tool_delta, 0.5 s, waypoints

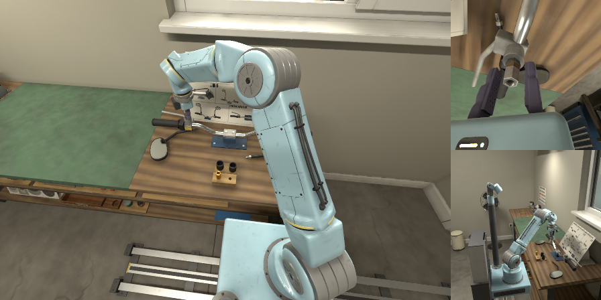R -145 495 518, 0 100 0, 47 0 -88, 35. Base. Camera 647, 0 81 58, 100 0 0

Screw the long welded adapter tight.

R506490500499500435500 B500500500
